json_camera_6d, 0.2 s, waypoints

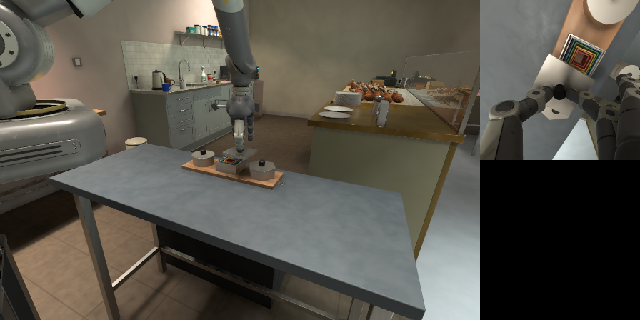R 2 -58 902, -1 93 38, 11 -38 92, 19, tips 0 -23 175, 30 99 175, 0 19 177, -30 94 176. Base. Camera 1271, 0 -93 -38
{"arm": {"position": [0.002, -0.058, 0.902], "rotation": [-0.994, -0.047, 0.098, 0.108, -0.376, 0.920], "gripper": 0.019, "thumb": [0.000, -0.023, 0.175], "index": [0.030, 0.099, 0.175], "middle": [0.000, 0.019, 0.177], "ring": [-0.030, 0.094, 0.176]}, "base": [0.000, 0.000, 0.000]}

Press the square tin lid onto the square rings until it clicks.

{"arm": {"position": [-0.024, -0.057, 0.936], "rotation": [-0.999, -0.025, 0.041, 0.047, -0.381, 0.923], "gripper": 0.005, "thumb": [0.000, -0.019, 0.174], "index": [0.030, 0.100, 0.175], "middle": [0.000, 0.014, 0.175], "ring": [-0.030, 0.094, 0.176]}, "base": [0.000, 0.000, 0.000]}
